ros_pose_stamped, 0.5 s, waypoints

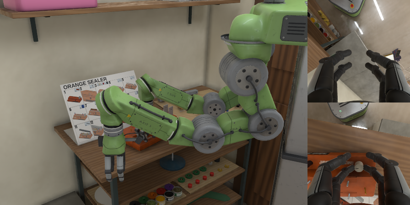R 500 -37 60, 0 0 -100, 32 95 0, 35, tips 18 -26 146, 18 25 147, -18 18 147, -18 -18 147. L 423 360 144, 0 0 -100, -43 90 0, 35, tips 18 25 147, 18 -25 147, -18 -25 147, -18 25 147. Base. Camera -12 1027 716, 38 -84 -38, -91 -41 -1
right_pose: {position: {x: 0.5001, y: -0.0372, z: 0.0601}, orientation: {x: -0.162, y: -0.987, z: -0.001, w: 0.001}}
right_gripper: {position: 0.0351}
right_thumb: {thumb_x: 0.0184, thumb_y: -0.0256, thumb_z: 0.1464}
right_index: {index_x: 0.0184, index_y: 0.0255, index_z: 0.1470}
right_middle: {middle_x: -0.0184, middle_y: 0.0179, middle_z: 0.1470}
right_ring: {ring_x: -0.0184, ring_y: -0.0176, ring_z: 0.1473}
left_pose: {position: {x: 0.4229, y: 0.3603, z: 0.1437}, orientation: {x: 0.219, y: -0.976, z: -0.001, w: 0.000}}
left_gripper: {position: 0.0346}
left_thumb: {thumb_x: 0.0184, thumb_y: 0.0254, thumb_z: 0.1466}
left_index: {index_x: 0.0184, index_y: -0.0252, index_z: 0.1468}
left_middle: {middle_x: -0.0184, middle_y: -0.0252, middle_z: 0.1468}
left_ring: {ring_x: -0.0184, ring_y: 0.0253, ring_z: 0.1468}
base: {forward: 0.0000, left: 0.0000, turn_left: 0.000}

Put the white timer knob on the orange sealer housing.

right_pose: {position: {x: 0.5001, y: -0.0374, z: 0.0532}, orientation: {x: -0.162, y: -0.987, z: -0.001, w: 0.001}}
right_gripper: {position: 0.0353}
right_index: {index_x: 0.0184, index_y: 0.0262, index_z: 0.1470}
right_middle: {middle_x: -0.0184, middle_y: 0.0038, middle_z: 0.1419}
right_ring: {ring_x: -0.0184, ring_y: -0.0037, ring_z: 0.1426}
left_pose: {position: {x: 0.4230, y: 0.3603, z: 0.1437}, orientation: {x: 0.219, y: -0.976, z: -0.002, w: 0.000}}
left_gripper: {position: 0.0351}
left_thumb: {thumb_x: 0.0184, thumb_y: 0.0260, thumb_z: 0.1467}
left_index: {index_x: 0.0184, index_y: -0.0256, index_z: 0.1469}
left_middle: {middle_x: -0.0184, middle_y: -0.0256, middle_z: 0.1469}
left_ring: {ring_x: -0.0184, ring_y: 0.0256, ring_z: 0.1469}
base: {forward: -0.0001, left: -0.0002, turn_left: 0.000}
